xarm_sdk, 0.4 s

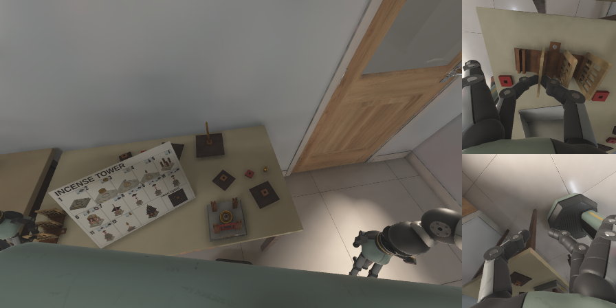R 263 -419 114, 0 1 -100, -96 28 0, 30, tips 0 -25 145, 23 101 131, 0 23 146, -23 100 131. L 213 765 88, -8 -3 -100, 96 27 -8, 0, tips 0 10 144, 23 -94 136, 0 -6 146, -23 -94 136. Base. Camera 125 8 849, 57 5 -82, 9 -100 0
right.set_servo_cartesian([262.5, -419.4, 113.7, 179.8, 0.3, -106.1])
right.set_gripper_position(200)
right.move_thumb(0.0, -24.6, 144.7)
right.move_index(23.0, 100.7, 131.0)
right.move_middle(0.0, 22.7, 146.2)
right.move_ring(-23.0, 100.3, 131.3)
left.set_servo_cartesian([213.0, 765.2, 88.0, -175.3, 0.2, 106.0])
left.set_gripper_position(0)
left.move_thumb(0.0, 10.1, 143.9)
left.move_index(23.0, -94.2, 136.3)
left.move_middle(0.0, -5.6, 145.9)
left.move_ring(-23.0, -94.1, 136.2)
base.move(0.0, 0.0, 0.0)

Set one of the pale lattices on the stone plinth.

right.set_servo_cartesian([262.2, -419.5, 113.8, 179.8, 0.3, -106.1])
right.set_gripper_position(197)
right.move_thumb(0.0, -24.3, 144.7)
right.move_index(23.0, 102.9, 128.8)
right.move_middle(0.0, 23.2, 146.4)
right.move_ring(-23.0, 103.5, 128.1)
left.set_servo_cartesian([212.9, 766.1, 125.5, -175.3, 0.2, 106.0])
left.move_thumb(0.0, -8.6, 133.8)
left.move_index(23.0, -84.3, 142.2)
left.move_middle(0.0, 23.0, 127.8)
left.move_ring(-23.0, -82.3, 143.1)
base.move(-0.1, -0.1, 0.0)
